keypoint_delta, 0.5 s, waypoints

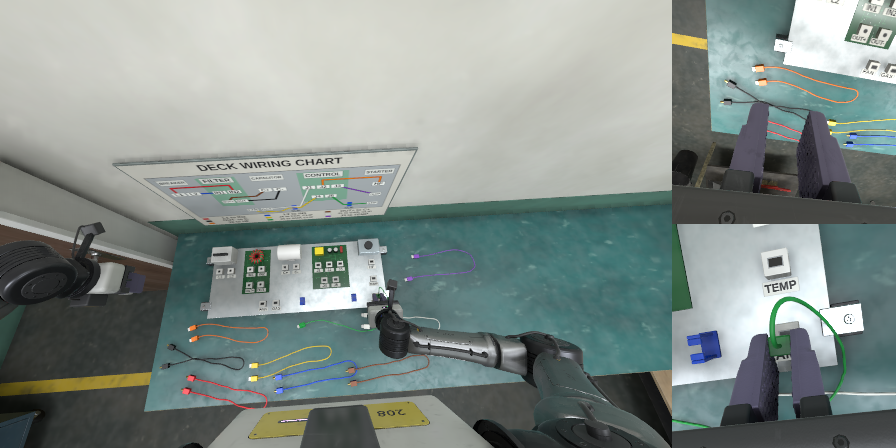R 138 772 33, -4 85 53, 100 1 7, 13. L -458 514 55, 0 100 0, 100 0 7, 24. Base. Head -4 69. Camera 851, 0 93 36, 100 0 0

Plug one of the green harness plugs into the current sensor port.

R500500500512500501487500499 L500500500 B500500500
